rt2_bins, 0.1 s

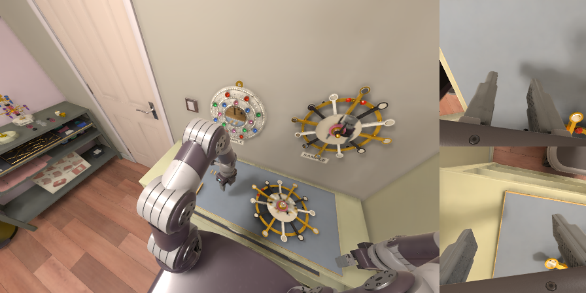R 292 -390 915, 0 0 -100, -34 94 0, 94. L 398 170 915, 0 0 -100, 92 -40 0, 38. Base. Camera 16 32 1609, 64 29 -71, 41 -91 0

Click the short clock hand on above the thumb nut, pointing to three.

0 128 128 128 128 128 128 1 128 137 126 128 128 132 162 128 128 128
